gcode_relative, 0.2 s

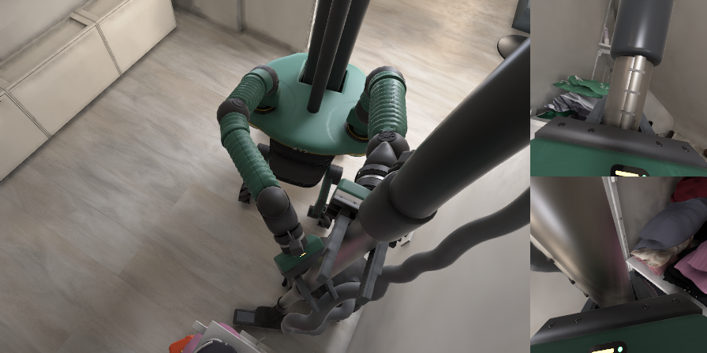R 730 163 733, 54 67 -50, 76 -65 -4, 44. L 767 121 1106, 97 -16 20, -17 -99 1, 42. Base. Camera 865 30 1514, -45 -11 -88, -30 95 4

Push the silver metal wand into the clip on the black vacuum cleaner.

T1 G91 G1 X-2.0 Y1.3 Z0.0 A0.1 B0.3 C0.0 S33.4
T2 G91 G1 X0.2 Y0.7 Z-0.1 A-0.1 B0.6 C-0.1 S33.0
